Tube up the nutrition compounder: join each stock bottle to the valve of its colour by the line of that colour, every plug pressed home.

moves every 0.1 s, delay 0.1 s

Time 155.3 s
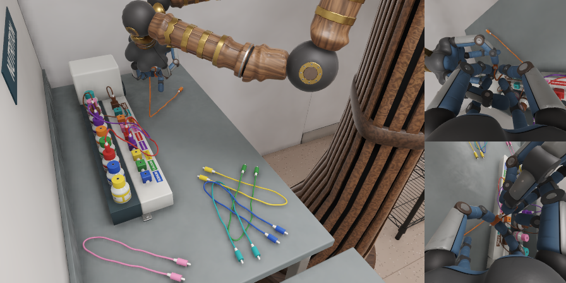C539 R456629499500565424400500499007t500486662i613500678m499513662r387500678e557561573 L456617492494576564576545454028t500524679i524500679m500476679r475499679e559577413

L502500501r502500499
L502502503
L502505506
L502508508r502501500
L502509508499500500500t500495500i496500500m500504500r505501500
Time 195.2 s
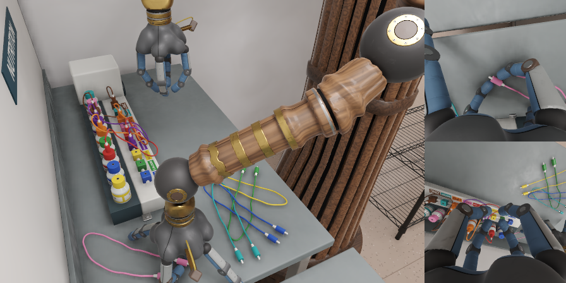C539 R472612452500600500500500400028t500476679i523500678m500523679r476500679e487551555 L489674353500600500455500410017t500518662i646500657m500481662r354500657e576547370

Lt500496501m500504501
Lt500496501m500504501
Lt500501500m500500499
Lt500494494i497500503m500511491r504500503
Lt500487488i493500506m500521482r507500506
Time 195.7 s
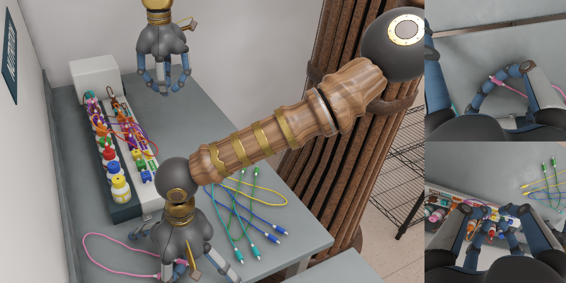C539 R472612453500600500500500400028t500476679i523500678m500523679r476500679e487551555 L489674353500600500455500410011t500515663i646500657m500484662r354500657e576547370

Lt500482485i493500506m500526477r508500506
Li492500506r508500506
Li492500506m500524479r508500506
Li492500506r508500506
Li492500505r508500505
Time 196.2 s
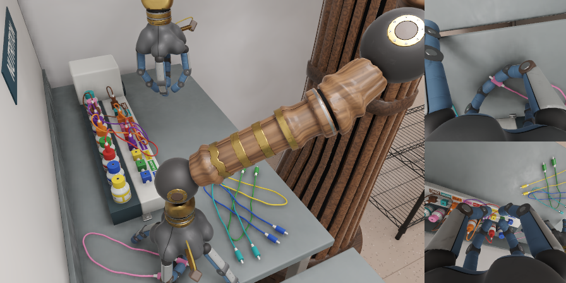C539 R471612452500600500500500400028t500476679i523500678m500523679r476500679e487551555 L489674354499600500456500410007t500513661i635500666m500487660r362500664e576547370

Li492500505r508500505
Li492500505m499525479r508500505
Li492500505r508500505
hold
Li492500505r508500505
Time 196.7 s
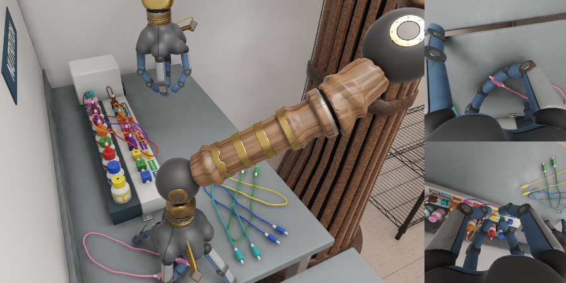C539 R472612452500600500500500400028t500476679i523500678m500523679r476500679e487551555 L489674353499600500455500410006t500513661i630500670m500487660r365500666e576547370

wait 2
R501500501499501499500 L501495504500501500500
R502502502496503498500 L501488508500502501500e505497493
R503505503493505496500 L501478519502504504500r508500505e520499486
R504506505491506494500 L502470532505506507500r507500504e532503485
R504507505489507493500 L503466544508510511500i497499502r507500504e541507488
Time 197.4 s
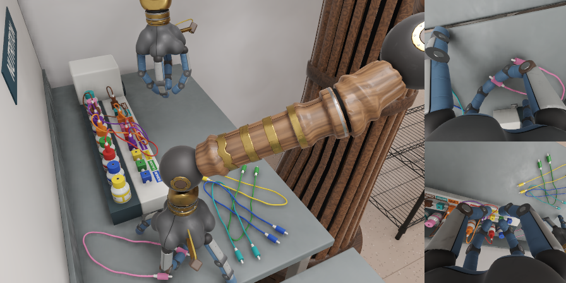C539 R472614453505600493495493400028t500476679i523500678m500523679r476500679e491553559 L488667359495600502451500413006t500513661i624500674m500487660r374500671e582547366

R504508505488508492500 L503464554510513514500i498500501r506500504e543510493
R505510505487509492500 L502464560512514515500r506500503e540511498
R504510505487509492500 L501463562513514515500r506500503e534510502
R503510505487509492500 L501463563515515514500
R503511505487509491500 L501463562516515514500i499500500
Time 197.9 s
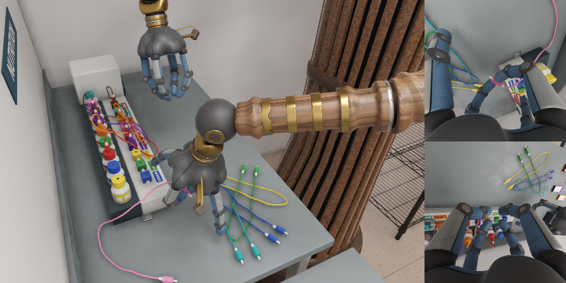C539 R474618454516594469477473407028t500476679i523500678m500523679r476500679e507561569 L488648390472593525432499427006t500513661i621500675m500487660r383500676e606552362

R504511505487509491500 L500464563517515513500
R505510505487509492500 L500463563517515512500
R505507503489508493500 L499466561516514511500i497500501
R506503499490506494500 L498472558516513510500
R508496493493504496500 L496485550513511507500i496500501
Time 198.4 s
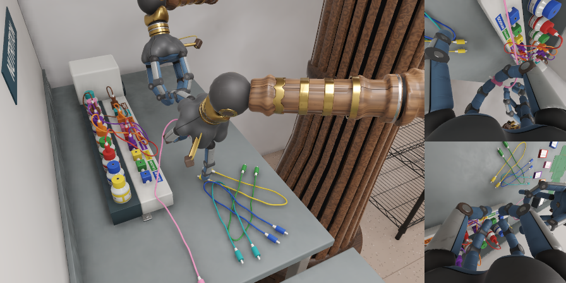C539 R477623455522580445457457420028t500476679i523500678m500523679r476500679e525568575 L488629424465574557415500447006t500513661i618500676m500487660r385500677e614557367

R509489488496503497500 L494498541509507505500
R509487485 L493506529
R508488487 L494509518502501501500
R506492492 L497507509
R503496497
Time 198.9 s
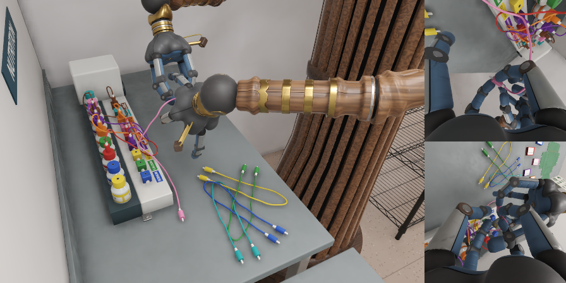C539 R480618449523576440453455424028t500476679i523500678m499523678r476500679e529569573 L484629441466565568410500456006t500513661i615500677m500487660r385500677e609561374

L501500501
Rm501502501
hold
hold
hold
Rm502502501
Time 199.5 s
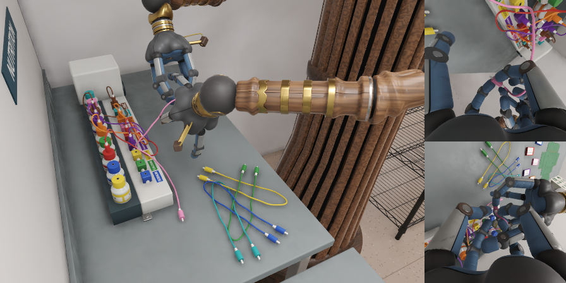C539 R481618448523576440453455424028t500476679i523500678m499523679r476500679e529570573 L484629442466564568410500455006t500513661i615500677m500487660r385500677e608562375

R502499500 L502500499
R502499499
Rm502502501
hold
hold
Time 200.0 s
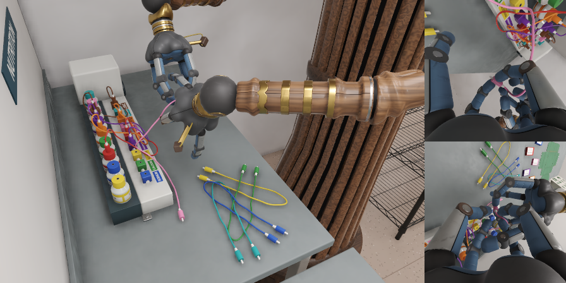C539 R481618448523576440453455424028t500476679i523500678m500523679r476500679e529570572 L484629441466564568410500455006t500513661i615500677m500487660r385500677e609562375

hold
R503501498
R504504496t500503500i498500500m500498500r503500500
R505507494501500500500t500505500i496500500m500495500r505500500
R505508492t500505500m500494500r505500500
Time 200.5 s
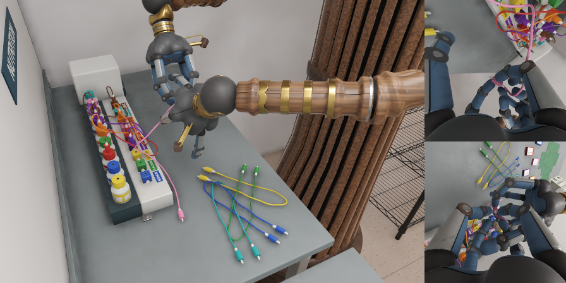C539 R481619447523576440453455424028t500476679i523500679m500523679r476500679e529570572 L484629441466565568410500455006t500513661i615500677m500487660r385500677e609562375

R504507493501499500500t500505500i495500500m500494500r506500500
R503504496t500505500i495500500m500494500r506500500
Rt500505500i495500500m500494500r506500500
Rt500505500i495500500m500494500r506500500
R501500501t500505500i495500500m500494499r506500499
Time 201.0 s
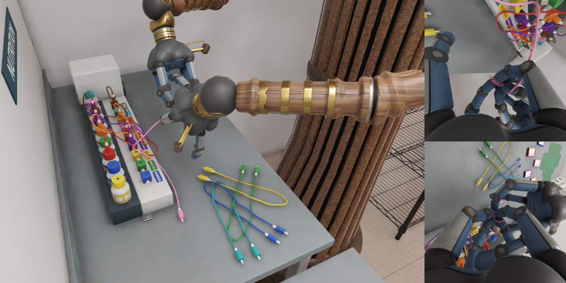C539 R483622444524577441453456423011t500485679i517500679m500515680r484500679e528571569 L484629441466565568410500455006t500513661i615500677m500487660r385500677e609562375

Rt500505500i495500500m500493499r506500499
Rt500500499i494500500m500493500r502500499
Ri494500499r501500499
Rt500500499i492500500m501498498
Ri492501500m501495497r503501498
